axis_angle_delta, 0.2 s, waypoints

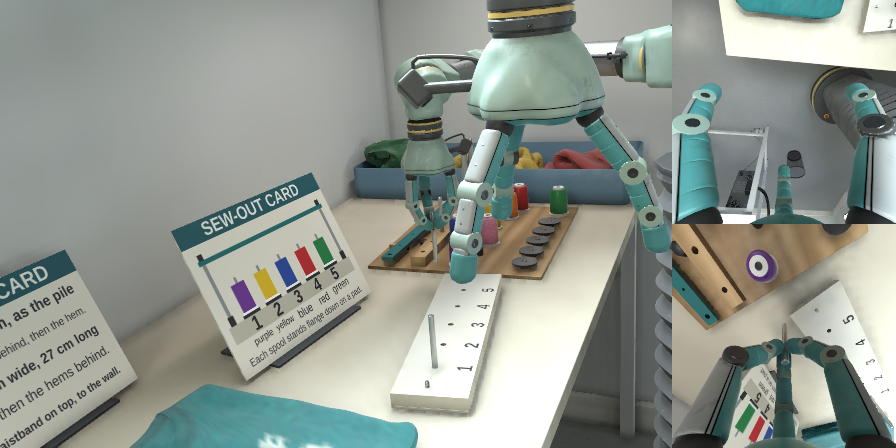R 478 -363 124, 0 0 -100, 4 100 0, 3, tips 0 -9 146, 10 6 146, -8 4 146. L 554 318 322, 0 0 -100, 0 -100 0, 142, tips 0 82 147, 71 -41 147, -71 -41 147. Camera 753 822 506, -9 -95 -29, -99 12 -11

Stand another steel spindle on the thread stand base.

right position: 1.5 6.5 0.2; rotation: 0.96 -0.26 0.08 0.2; gripper: 0.0; thumb: 0.0 0.6 -0.3; index: -0.9 -0.5 -0.5; middle: 0.9 -0.4 -0.5
left position: 0.0 0.0 0.0; rotation: -0.07 0.04 1.00 0.8
